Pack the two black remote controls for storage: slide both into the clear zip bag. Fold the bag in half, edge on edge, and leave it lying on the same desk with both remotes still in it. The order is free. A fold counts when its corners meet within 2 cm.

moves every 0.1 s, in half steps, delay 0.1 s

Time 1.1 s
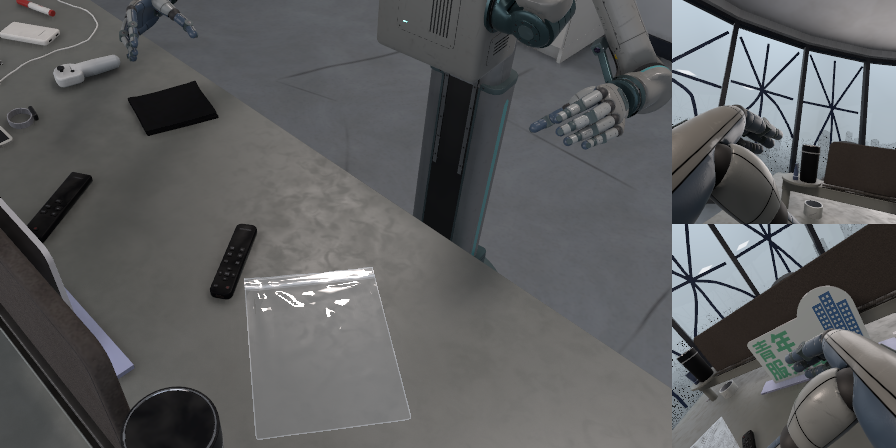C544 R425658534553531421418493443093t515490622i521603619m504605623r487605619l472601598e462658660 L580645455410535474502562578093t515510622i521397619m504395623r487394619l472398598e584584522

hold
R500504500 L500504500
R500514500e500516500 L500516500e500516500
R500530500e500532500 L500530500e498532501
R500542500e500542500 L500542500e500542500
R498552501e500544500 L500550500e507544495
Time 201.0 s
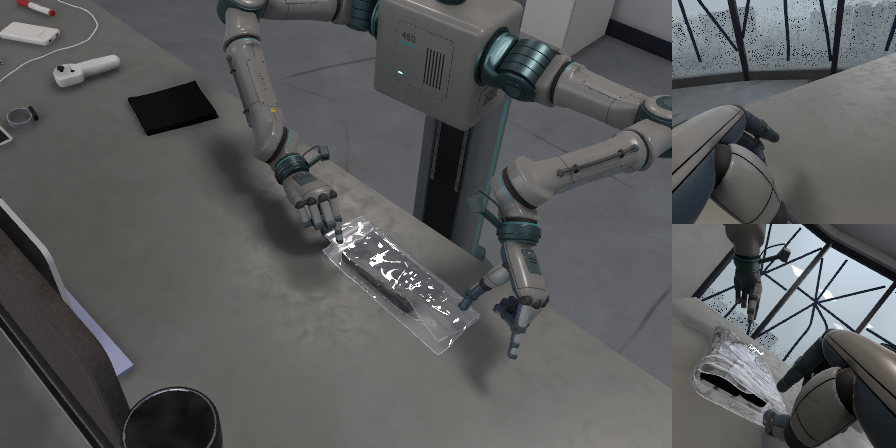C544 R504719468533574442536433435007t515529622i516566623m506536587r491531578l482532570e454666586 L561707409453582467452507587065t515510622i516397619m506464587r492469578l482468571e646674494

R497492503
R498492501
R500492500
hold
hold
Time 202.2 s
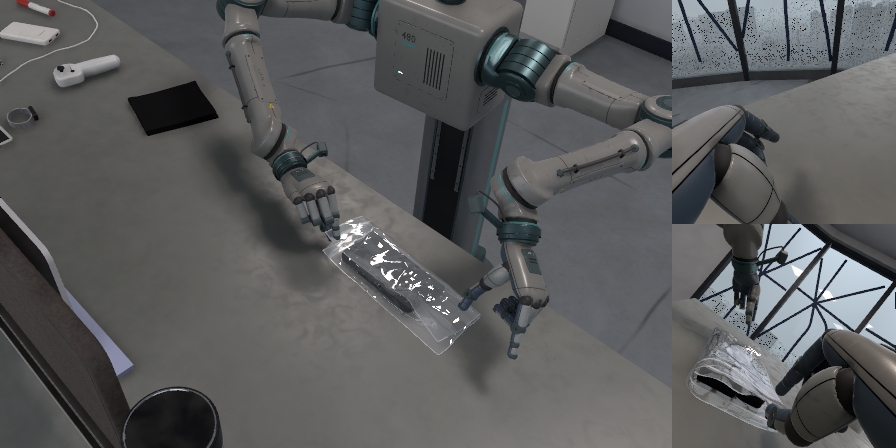C544 R503717469533574442536433435000t515536622i516562622m506536587r491531578l482532570e454665587 L561707409453582467452507587065t515510622i516397619m506464587r492469578l482468571e646674494

R499502503t500505500
hold
R498500501t500505500
Rt499506499
hold
Rt499506499
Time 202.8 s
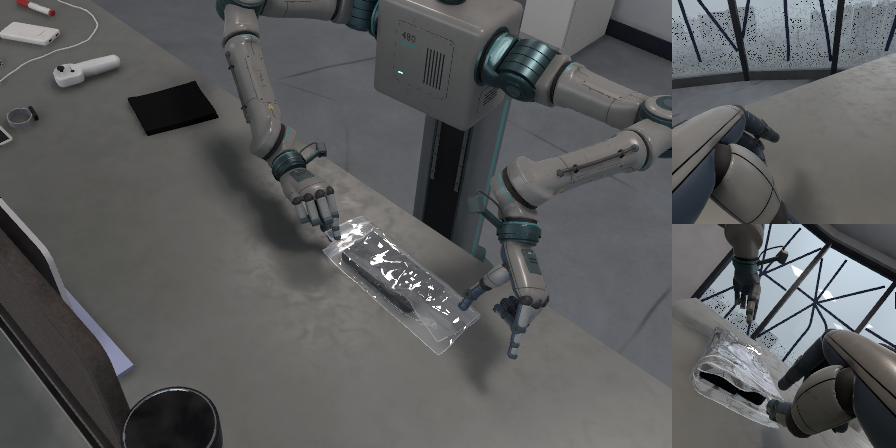C544 R502718470533574442536433435000t516541623i515569623m506537588r491531578l482532570e454665587 L561707409453582467452507587065t515510622i516397619m506464587r492469578l482468571e646674494

Rt499506499
hold
Ri500498500
Rt500511494i501488498m500498497r500500498l501500500
Rt499507498i501494499m500499499r500500499l500501501
Ri501496500r499500500
Rt499502500i500502500
Rt499505499
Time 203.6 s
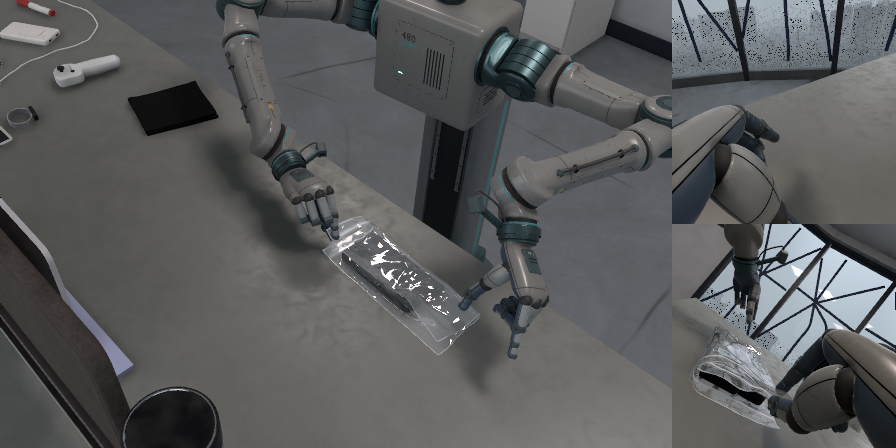C544 R502718470533574442536433435000t516543623i516562622m506538588r491531578l481532570e454665587 L561707409453582467452507587065t515510622i516397619m506464587r492469578l482468571e646674494

Ri500497500l501500500
Ri500496499r501500500
R499500498i501495499
hold
R499502496i499503501
R498502494t498502498i499502500
R497502493i500498500
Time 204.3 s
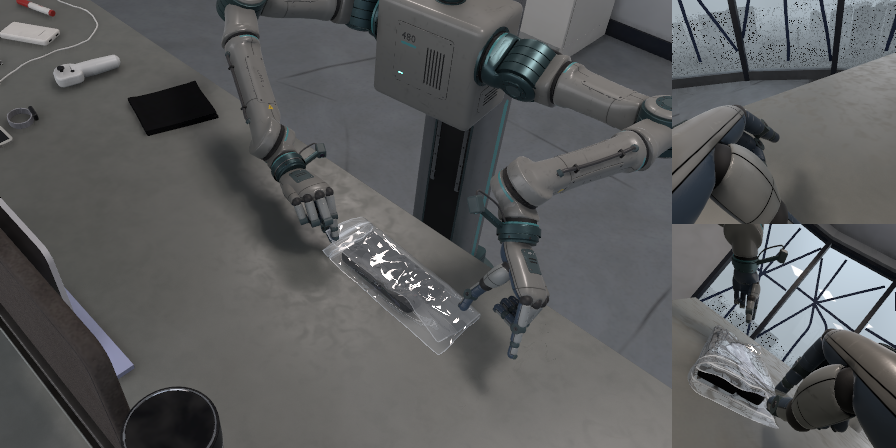C544 R502718469533574442536433435000t517543623i516561622m506538588r492532579l482532570e454665587 L561707409453582467452507587065t515510622i516397619m506464587r492469578l482468571e646674494

R496500491i500498500
R494500491t499501499i500503500
R495502493i500497499
R497502493t499500499i501496499
R497502493i500497499
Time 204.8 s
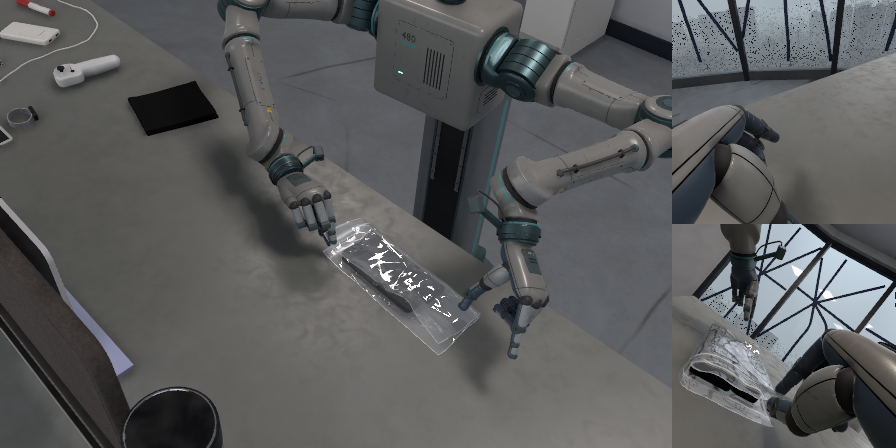C544 R501718467533574442536433435000t517542622i516558621m506537587r492532579l482532570e455664585 L561707409453582467452507587065t515510622i516397619m506464587r492469578l482468571e646674494

Ri499505501
R499500498t499500500
R499500498i499505501
Ri500499500
Ri501497500
hold
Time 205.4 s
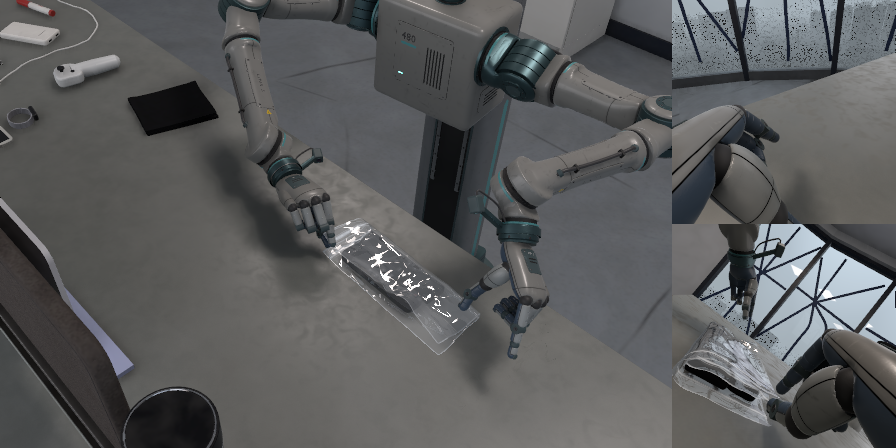C544 R501719466533574442536433435000t516541622i516561622m506537587r492532579l482532570e456664584 L561707409453582467452507587065t515510622i516397619m506464587r492469578l482468571e646674494

Ri501496499
Ri500495499
R499500498i500497499
R499502496
R498502494i501498500
R495502493i500504501
